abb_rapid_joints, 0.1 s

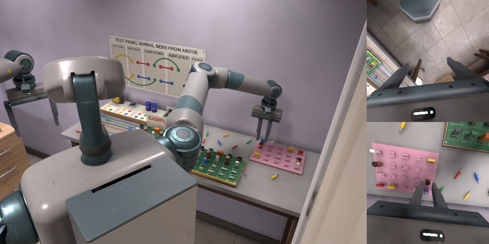R joints 101 43 100 79 78 75 124, 227 -857 70, 0 0 -100, 89 45 0, 27. L joints 104 17 -88 86 -77 97 -110, 623 28 254, 0 0 -100, 0 100 0, 128. Torso joints 648. Base. Camera -440 150 837, 68 -53 -51, -61 -80 2
T_ROB_R: MoveAbsJ [101.2,43.2,99.9,78.8,78.4,74.6,123.8], vmax, fine, tool0;
T_ROB_R: g_MoveTo 27.3;
T_ROB_L: MoveAbsJ [103.8,16.9,-87.5,86.1,-77.2,97.3,-109.7], vmax, fine, tool0;
T_ROB_L: g_MoveTo 128.0;
Set_torso [648.0];
Set_base [0.0,0.0,0.0];

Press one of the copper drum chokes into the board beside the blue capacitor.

T_ROB_R: MoveAbsJ [98.7,43.8,103.6,78.4,79.6,72.2,123.7], vmax, fine, tool0;
